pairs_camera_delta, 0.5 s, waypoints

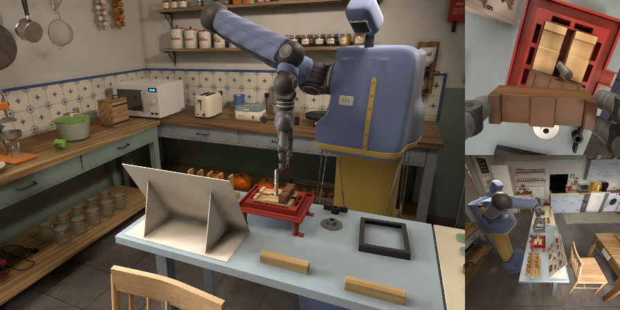R 183 12 1220, 3 95 31, 21 -31 93, 104, tips 0 -63 177, 15 63 178, -15 63 178. Base. Camera 1520, -3 -94 -33

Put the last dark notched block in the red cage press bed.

position x=-61 y=+27 z=+68 rotation rx=+1.3 ry=+12.0 rz=+4.4 grip=-15 thumb thumb_x=+0 thumb_y=+26 thumb_z=-1 index index_x=+0 index_y=-20 index_z=+0 middle middle_x=+0 middle_y=-21 middle_z=+0 | base forward=+0 left=+0 turn_left=+0.0
